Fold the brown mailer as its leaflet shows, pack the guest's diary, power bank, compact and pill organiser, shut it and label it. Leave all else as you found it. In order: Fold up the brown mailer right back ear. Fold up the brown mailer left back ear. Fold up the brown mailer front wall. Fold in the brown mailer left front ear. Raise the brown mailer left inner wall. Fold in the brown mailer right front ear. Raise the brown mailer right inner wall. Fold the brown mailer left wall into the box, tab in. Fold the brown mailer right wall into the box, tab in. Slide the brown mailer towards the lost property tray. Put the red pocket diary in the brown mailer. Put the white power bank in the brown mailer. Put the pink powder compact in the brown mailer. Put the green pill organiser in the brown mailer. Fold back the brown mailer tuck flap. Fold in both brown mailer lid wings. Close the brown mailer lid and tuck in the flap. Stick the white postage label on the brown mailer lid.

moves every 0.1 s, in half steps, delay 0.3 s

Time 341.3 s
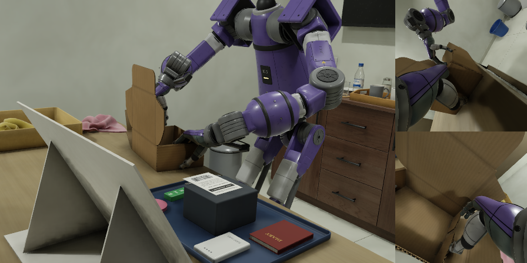C514 R466587591503600500411503455074t515502625i521591625m504591625r488592621e483557675 L493604540444583501538527412010t517463623i521438624m504439624r488439622e592544535

hold
hold
hold
hold
hold
Ri500499500
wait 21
Ri500499500 Lt499498500
Ri500499500 Lt499500500r500501500
Ri500499500 Lt500501500i500499500m500499500r500499500
Ri500499500 Lt500502500i500498500m500498500r500498500
Ri500500501 Lt500502500i500497500m500497500r500497500
hold
hold
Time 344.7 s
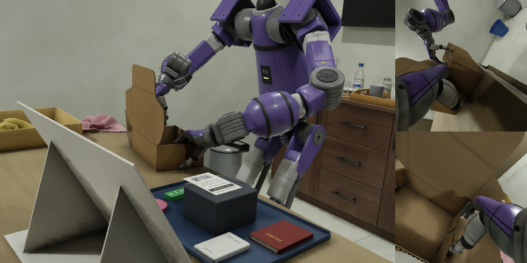C514 R466587591503600500411503455074t515502625i521591625m504591625r488592621e483557675 L493604540444583501538527412012t517465623i521437624m504438624r488438622e592544535

Li500499500
Ri500500499
hold
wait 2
L504526498i500501500
